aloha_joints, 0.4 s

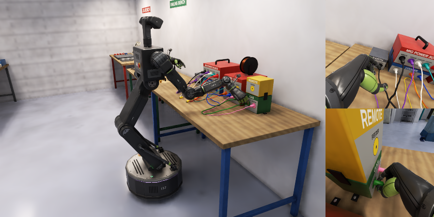R joints 33 12 3 72 -27 -74 98, 625 -433 862, 56 -2 -83, -5 -100 -1, 1, tips 11 37 123, 15 61 126, 7 45 63, -10 43 56, -22 42 51. L joints -3 44 24 120 63 -67 53, 460 343 1025, 35 -67 -66, -89 -46 -1, 35, tips 15 -13 125, 15 -82 126, 6 -43 74, -10 -40 66, -21 -39 60. Torso joints 447. Base. Camera -507 -1798 1457, 31 89 -34, 94 -34 -5
[-0.048, 0.773, 0.426, 2.099, 1.097, -1.168, 0.917, 0.36, 0.015, -0.013, 0.125, 0.015, -0.082, 0.126, 0.006, -0.043, 0.074, -0.010, -0.040, 0.066, -0.021, -0.039, 0.060, 0.575, 0.214, 0.049, 1.256, -0.471, -1.285, 1.717, 0.02, 0.011, 0.037, 0.123, 0.015, 0.061, 0.126, 0.007, 0.045, 0.063, -0.010, 0.043, 0.056, -0.022, 0.042, 0.051, 0.447, 0.000, 0.000, 0.000]

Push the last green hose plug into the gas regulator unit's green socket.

[0.251, 0.905, 0.081, 2.062, 1.255, -1.264, 0.761, 0.41, 0.015, -0.009, 0.124, 0.015, -0.085, 0.126, 0.006, -0.043, 0.073, -0.010, -0.040, 0.066, -0.021, -0.039, 0.060, 0.555, 0.219, 0.057, 1.300, -0.453, -1.292, 1.698, 0.03, 0.011, 0.034, 0.123, 0.015, 0.063, 0.126, 0.007, 0.045, 0.062, -0.010, 0.043, 0.056, -0.022, 0.042, 0.051, 0.447, 0.000, 0.000, 0.001]
